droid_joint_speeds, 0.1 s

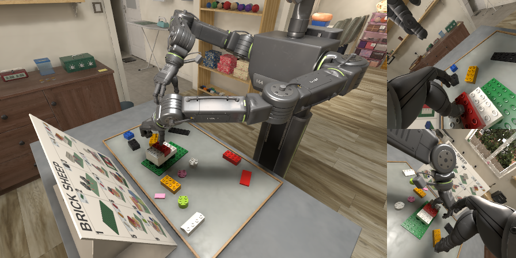R joints 118 50 -109 112 77 -62 54, 539 -159 218, 0 -1 -100, 97 23 0, 76, tips 13 -5 104, 20 83 105, 5 83 105, -8 34 56, -18 32 50. L joints 83 -5 -83 36 108 -56 -45, 626 -130 97, 2 -9 -100, -22 97 -9, 50, tips 13 -9 104, 20 -71 105, 6 -71 105, -9 -34 55, -18 -33 50. Torso joints 715. Base. Camera 864 376 535, -52 -62 -59, -77 63 1

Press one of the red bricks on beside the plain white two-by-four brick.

[0.00, 0.00, 0.00, 0.00, 0.00, 0.00, 0.00, 0.06, 0.000, 0.000, 0.000, 0.000, 0.000, 0.000, 0.000, 0.000, 0.000, 0.000, 0.000, 0.000, 0.000, 0.000, 0.000, -0.07, -0.04, 0.01, -0.08, -0.01, 0.04, -0.08, 0.38, 0.000, 0.019, 0.000, 0.000, 0.000, 0.000, -0.010, -0.006, 0.000, 0.000, 0.000, 0.000, 0.000, 0.000, 0.000, 0.000, 0.000, 0.000, 0.00]
